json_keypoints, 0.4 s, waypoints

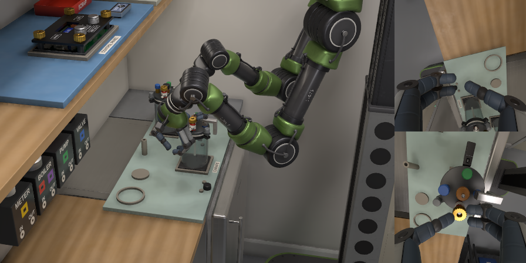R 485 133 213, -1 -1 -100, -96 -28 1, 19, tips 0 -18 128, 12 18 131, -12 19 131. L 486 399 247, 1 0 -100, 95 -33 1, 13, tips 0 16 129, 12 -15 131, -12 -15 130. Base. Camera 124 1795 1117, 18 -85 -49, -98 -21 0
{"right": {"points": [486.7, 134.6, 332.6, 504.2, 138.8, 212.4, 466.6, 127.8, 212.9], "thumb": [0.0, -17.8, 128.3], "index": [11.5, 18.3, 131.1], "middle": [-11.5, 18.7, 131.1]}, "left": {"points": [485.6, 399.4, 366.8, 502.0, 393.6, 246.9, 470.4, 404.5, 246.7], "thumb": [0.0, 15.7, 129.3], "index": [11.5, -14.9, 130.5], "middle": [-11.5, -14.6, 130.5]}, "base": [0.0, 0.0, 0.000]}

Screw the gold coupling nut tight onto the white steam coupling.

{"right": {"points": [487.2, 134.7, 330.8, 504.5, 144.6, 210.7, 468.9, 124.2, 210.9], "thumb": [0.0, -19.0, 128.7], "index": [11.5, 17.8, 131.2], "middle": [-11.5, 18.4, 131.2]}, "left": {"points": [486.3, 399.8, 366.4, 502.8, 393.9, 246.5, 471.0, 404.9, 246.3], "thumb": [0.0, 15.5, 128.9], "index": [11.5, -14.6, 130.4], "middle": [-11.5, -14.2, 130.4]}, "base": [0.0, -0.1, 0.000]}
